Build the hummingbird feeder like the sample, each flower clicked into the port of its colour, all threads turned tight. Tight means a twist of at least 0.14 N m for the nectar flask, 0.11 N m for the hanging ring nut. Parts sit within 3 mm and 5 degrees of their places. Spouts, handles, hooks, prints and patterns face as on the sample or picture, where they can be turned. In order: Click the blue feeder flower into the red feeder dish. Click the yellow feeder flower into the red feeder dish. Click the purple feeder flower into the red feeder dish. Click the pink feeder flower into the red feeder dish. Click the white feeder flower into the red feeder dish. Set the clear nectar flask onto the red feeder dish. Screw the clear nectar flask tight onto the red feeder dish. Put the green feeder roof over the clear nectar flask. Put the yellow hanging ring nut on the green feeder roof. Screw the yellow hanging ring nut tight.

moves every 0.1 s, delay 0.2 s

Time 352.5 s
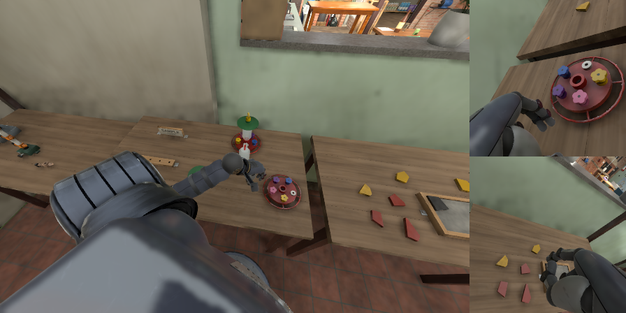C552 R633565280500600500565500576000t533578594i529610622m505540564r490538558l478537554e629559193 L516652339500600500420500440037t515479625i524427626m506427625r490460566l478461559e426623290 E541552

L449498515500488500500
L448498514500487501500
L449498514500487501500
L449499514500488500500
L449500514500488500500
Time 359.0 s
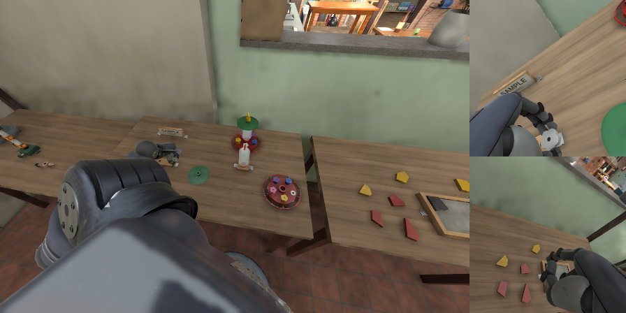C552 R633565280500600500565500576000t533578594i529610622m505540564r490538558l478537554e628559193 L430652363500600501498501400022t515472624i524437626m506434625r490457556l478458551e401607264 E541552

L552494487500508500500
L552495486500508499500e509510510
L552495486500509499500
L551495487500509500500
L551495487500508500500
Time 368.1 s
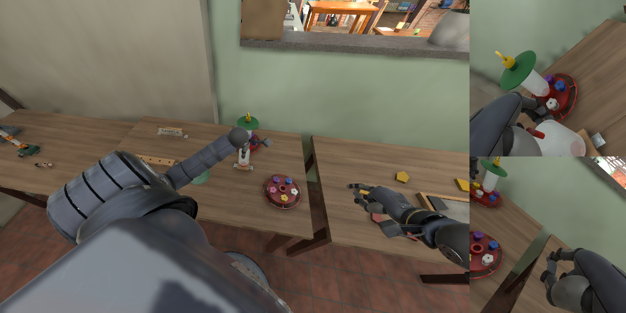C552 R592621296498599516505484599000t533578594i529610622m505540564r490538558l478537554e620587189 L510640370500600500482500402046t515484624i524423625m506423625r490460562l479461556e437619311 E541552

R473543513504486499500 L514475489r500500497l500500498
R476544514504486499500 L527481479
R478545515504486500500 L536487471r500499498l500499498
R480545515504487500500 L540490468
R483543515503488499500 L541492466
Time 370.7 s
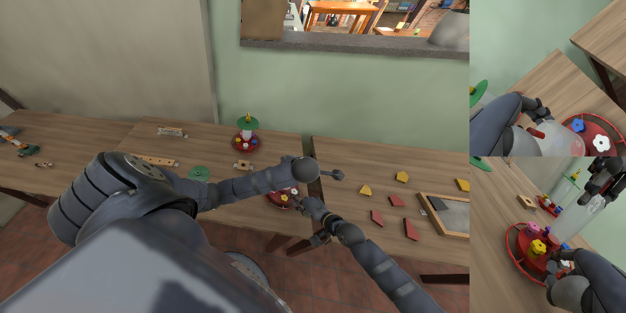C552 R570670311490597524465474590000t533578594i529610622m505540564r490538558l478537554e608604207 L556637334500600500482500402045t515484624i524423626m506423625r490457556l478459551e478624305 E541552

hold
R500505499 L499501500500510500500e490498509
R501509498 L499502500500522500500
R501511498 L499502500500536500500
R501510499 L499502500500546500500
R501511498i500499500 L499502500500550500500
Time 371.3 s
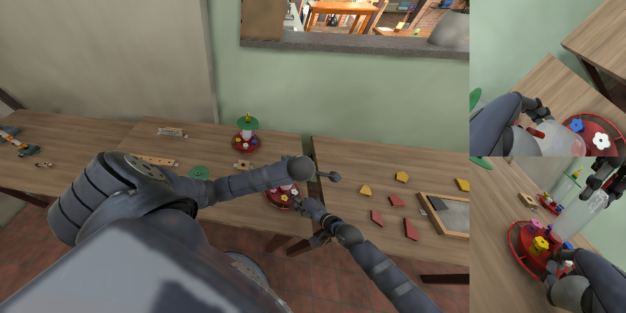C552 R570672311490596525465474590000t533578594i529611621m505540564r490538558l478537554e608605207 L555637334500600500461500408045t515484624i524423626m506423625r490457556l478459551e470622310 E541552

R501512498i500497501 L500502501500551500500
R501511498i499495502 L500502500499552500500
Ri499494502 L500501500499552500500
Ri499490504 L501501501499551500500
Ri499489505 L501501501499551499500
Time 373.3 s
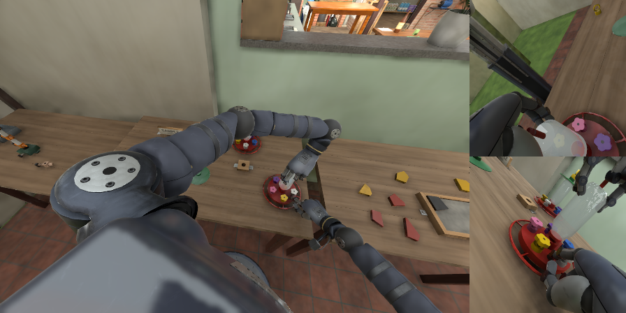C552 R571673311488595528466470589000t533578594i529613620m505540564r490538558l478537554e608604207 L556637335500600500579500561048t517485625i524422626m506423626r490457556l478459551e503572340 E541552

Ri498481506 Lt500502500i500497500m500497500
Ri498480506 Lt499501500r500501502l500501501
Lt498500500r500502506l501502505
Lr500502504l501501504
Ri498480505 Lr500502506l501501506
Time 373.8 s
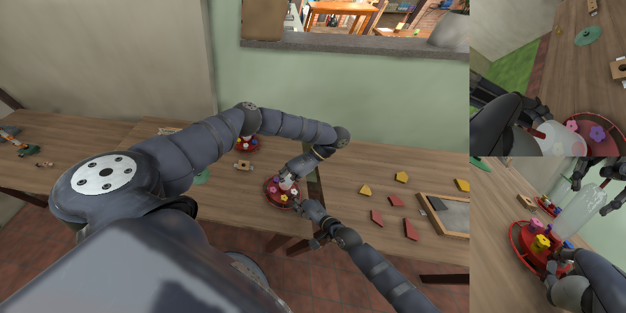C552 R571674311488595528466470589000t533578594i529612621m505540564r490538558l478537554e608604208 L556637335500600500593500537055t517489625i524418626m506419625r490457556l478459551e506569338 E541552

Ri497479505 L501501501r500501505
L502502501r500500505l500500504
Lr500500502l500500502
L501501501r500500501
Ri498480505
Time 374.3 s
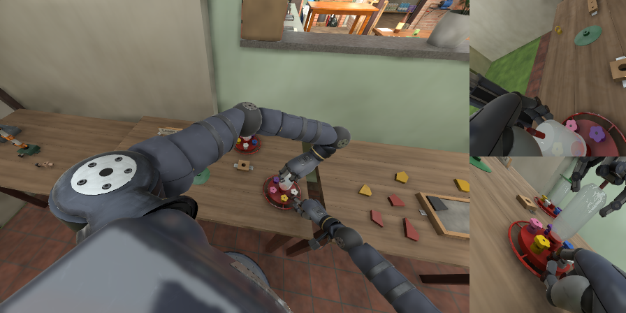C552 R571673312488595528466469589000t533578594i529610621m505540564r490538558l478537554e608604208 L556637335500600500593500537056t515489625i524418626m506418625r490460565l478461559e507569338 E541552

hold
L501500501500495500500
L501500501500484500500
Ri498480505 L501501501500471500500e491503506
L500502501500459500500
L500501502500451500500
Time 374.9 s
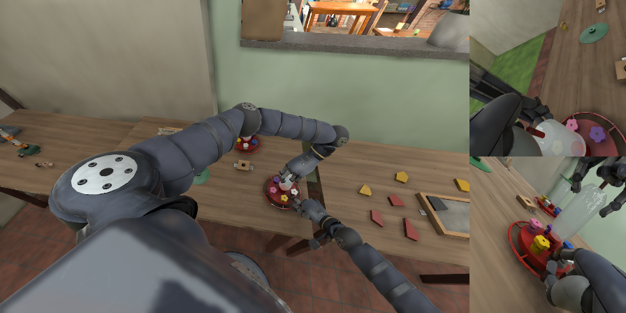C552 R571673312488595528466469589000t533578594i529610621m505540564r490538558l478537554e608604208 L556637335500600500588500547056t515489625i524418626m506418625r490460566l478461560e506570339 E541552

L500500502499448500500e465508516
L500500501499448500500
L500501501500448500500
L500501501500449500500e450504515
Ri498479505 L500500501500449499500
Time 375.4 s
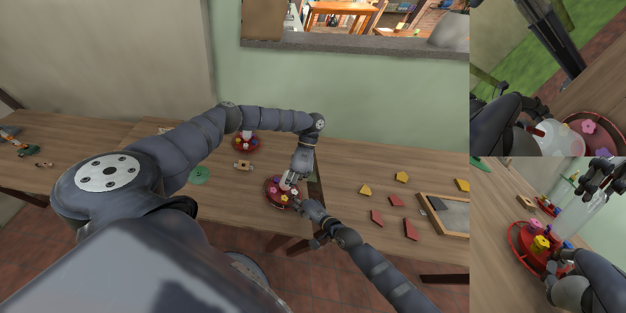C552 R571673311488595528466469589000t533578594i529610621m505540564r490538558l478537554e608604207 L556637335500600500511500599056t515489625i524418626m506418625r490460566l478461560e485575347 E541552

L500501500500448499500
L500501500500448499500e454494507
L500500500499452499500
L501500500499458499500
Ri498480505 L501501500500462500500e480499500
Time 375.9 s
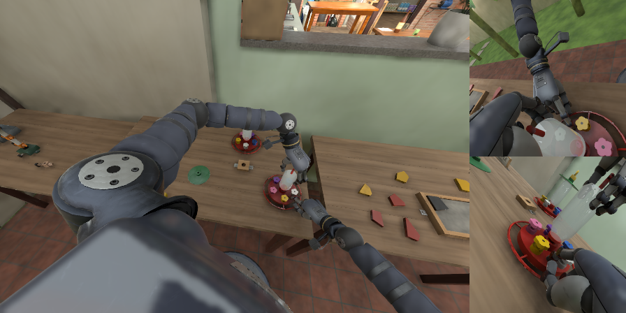C552 R571673311488595528466469589000t533578594i529610621m505540564r490538558l478537554e609604207 L556637335499600501431499573056t515489625i524418626m506418625r490460566l478461560e465574351 E541552

L501501500500463500500
L501501500500464500500
L501501500500464500500
L501501501500460500500
L501501501500455500500
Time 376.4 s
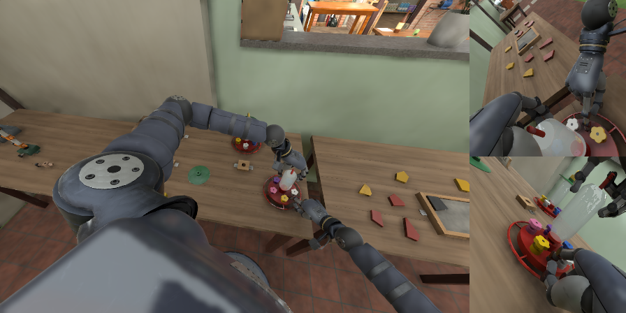C552 R571673312488595528466469589000t533578594i529609621m505540564r490538558l478537554e609604208 L556637335499600500400499503056t515489625i524418626m506418625r490460566l478461560e455574351 E541552

Ri498481505 L502500501500452500500
L502500501500449500500
L502501501501448500500e537524488
L502501501501448501500t500499500m500501500
L501501501500454501500t500495500i500504500m500505500
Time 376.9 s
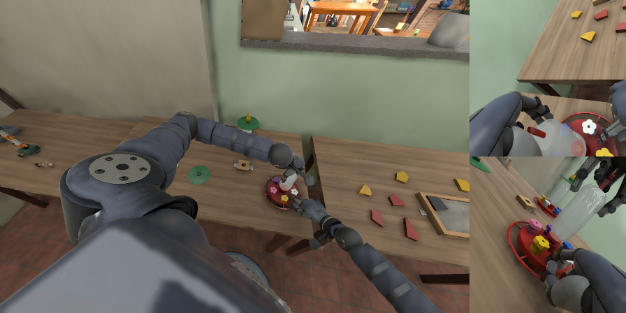C552 R571673312488595528466469589000t533578594i529609622m505540564r490538558l478537554e609604207 L556637335500600499433500426056t515489625i524418626m506418625r490460566l478461560e465588346 E541552

Ri497481505 L501501500500465501500
L501501501500479501500t500495500i500505500m500505500e520506491
Ri497481505 L500502501500491501500t500501500i500506500m500505500
L500502501500504501500i500506500m500501500
L501501501500517501500t500498499i499502499m500501499
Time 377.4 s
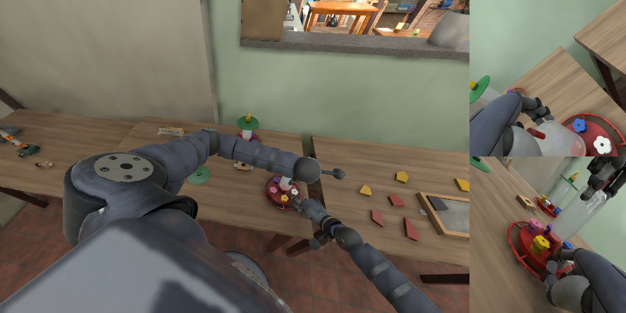C552 R571673311488595528466469589000t533578594i528610622m505540564r490538558l478537554e608604208 L556637335501600500490500400048t515486625i524422626m506423626r490460566l478461560e478594340 E541552

L501501501500531501500t500489499i499503499m500503499r500500499l500500499
Ri498482504 L500501501500543500500t501483498i499506499m500507498r500500497l501500497e464481517
L500501501499549500500t501481497i499509499m500508498
L500501501499551500500m500509498r500500497l501499497
Ri499482504 L500501501499551500500i499511498r500500497e468473512
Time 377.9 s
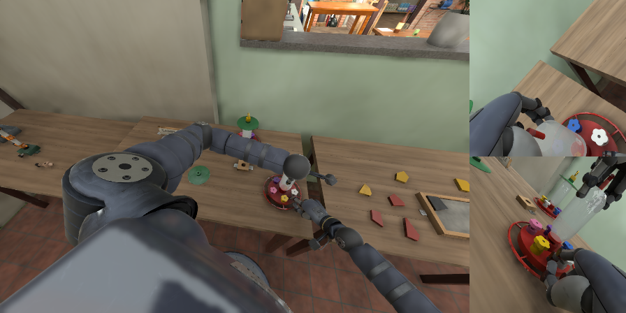C552 R571673312488595529466469589000t533578594i528609622m505540564r490538558l478537554e608604208 L556637335500600501443500418046t516484624i524423625m506424625r490460564l479461558e465587346 E541552

L500501501499551500500t500483497m500510498l500500498
L500501501499547500500r500500497l500500498e489469510
L500501502499540499500
Ri498483505 L500501502499535500500t500483497r500499497l500499498
L500501503500534500500
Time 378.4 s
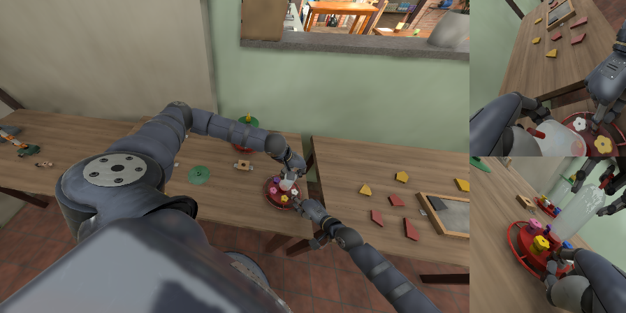C552 R571673311488595528466469589000t533578594i529609621m505540564r490538558l478537554e608604207 L556638334499600500400499494045t515484624i524424625m506424625r490460560l479460554e455573351 E541552

L500501503500534500500
L500501503499534500500r500499498l500499498
L500501503499537500500e522501500
L500501503500542501500
L501501503500547501500t499483497r499498499
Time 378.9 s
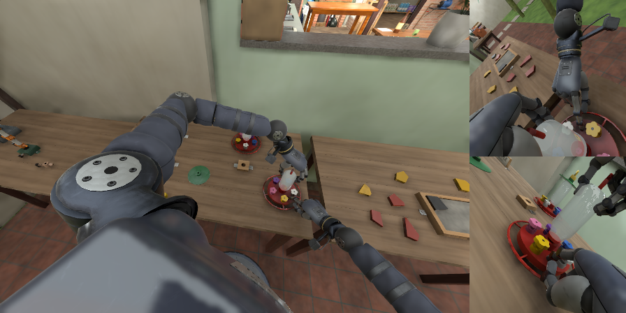C552 R571673312488595528466469589000t533578594i529610621m505540564r490538558l478537554e608604208 L556638335500600501413500548045t515484624i524424625m506424625r490459557l478459552e459571352 E541552

Ri497482505 L501501502499550501500
L500501502500551500500e549501491
L501501502500552500500
Ri498481504 L501501502500552501500
L501501502500552501500
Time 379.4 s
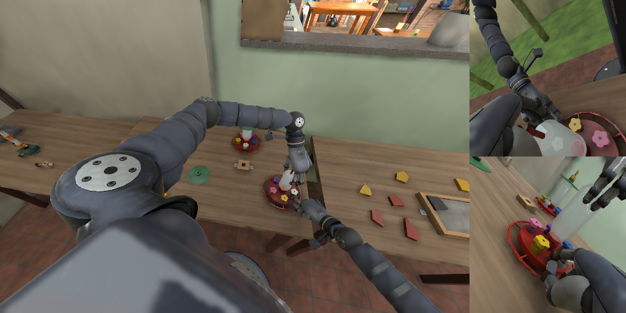C552 R571673311488595528466469589000t533578594i529611621m505540564r490538558l478537554e608604208 L556638335501600500489500599045t514484624i524424625m506424626r490457555l478458551e484572348 E541552

L501501502501552501500t500490499i500506500m500506499e543491482
Ri498481505 L501501502501552501500t500498500i500501500m500501500
L501501502501548501500t500501500i500499500m500499500
L501501502501538501500t500502500i500498500m500498500
L501501502500526501500t500503500i500497500m500497500
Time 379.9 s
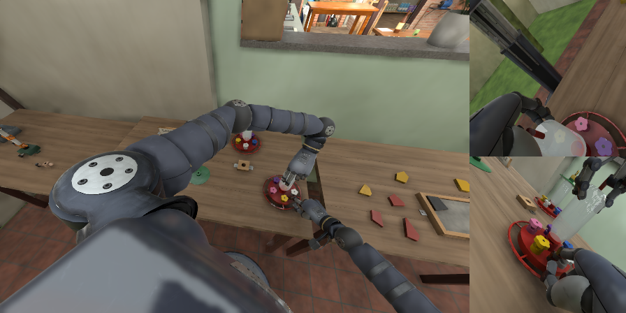C552 R571674312488595528466470589000t533578594i529610621m505540564r490538558l478537554e608604208 L556638335501600500574499567047t514485624i524423626m506423626r490457555l478458551e504569340 E541552

L501500502500513501500t500504500i500496500m500497500
L501500501t500503500m500497500
Lt500501500i500499500r500502502l500501502
Lr500501504l500501503
L501501500500496500500t501499500r500502507l501503504e500497501
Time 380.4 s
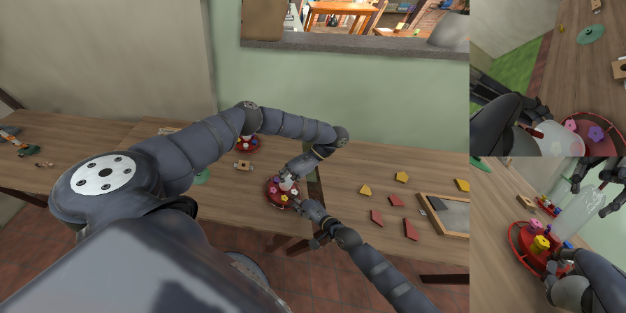C552 R571673311488595528466469589000t533578594i529610621m505540564r490538558l478537554e608604208 L556638335500600500592500540056t514489624i524418626m506418626r490457556l478458551e507568338 E541552

L501501500500486500500l501501505
L501501501500474500500r500500504
Ri498480505 L500501501500461500500r500500502l500500503
L500501502500452500500r500500502e473508514
L500501502499449500500l500500502
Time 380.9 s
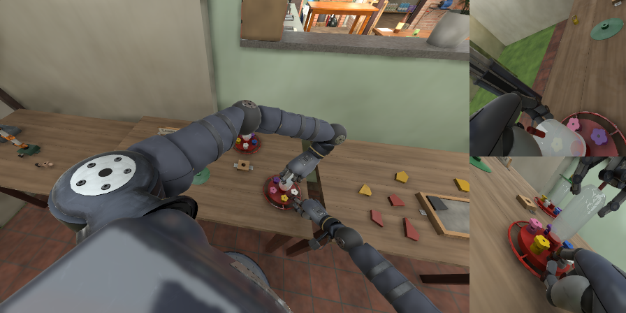C552 R571673312488595528466469589000t533578594i529610621m505540564r490538558l478537554e608604208 L556638335500600501577500563055t515488624i524418626m506418626r490459563l478460557e503570341 E541552

L500501501499449500500r500500502l501500501e459505518
L500500501500449499500r500501501
Ri497480506 L500500501500449499500
L500500501499448499500e450500513
L500501501499449500500
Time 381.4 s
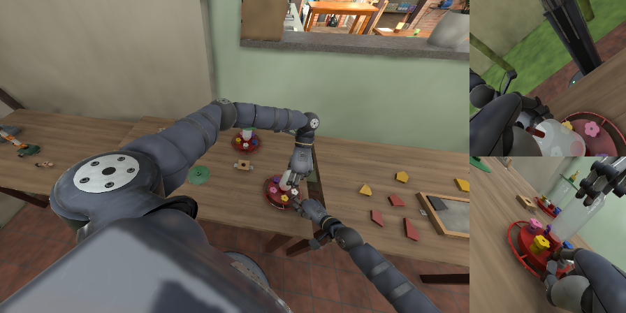C552 R571673311488595528466469589000t533578594i529610621m505540564r490538558l478537554e608604207 L556638335500600501494499600055t515488624i524418626m506418626r490460566l479461559e481573349 E541552

Ri498482505 L501501501500450500500
L501501500500453499500
L501500500500458499500e473486505
L500500500500463500500
L501501500500466500500e485499500
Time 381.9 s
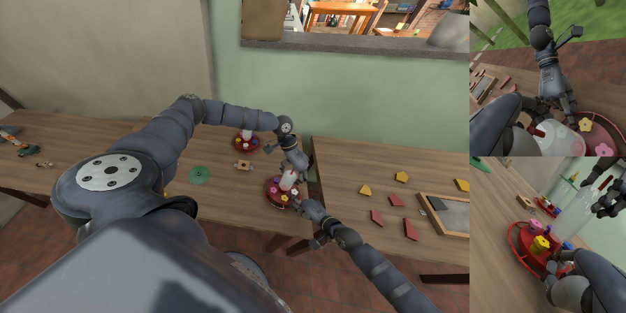C552 R571673311488595529466469589000t533578594i528610622m505540564r490538558l478537554e609604208 L556638335499600500422499563055t515488624i524418626m506418626r490460566l479461559e463571352 E541552

Ri498482504 L501501500499466500500e485515496
L500501501499464500500
L501501501500462500500
Ri498481504 L502501501501458500500
L502501501501454500500
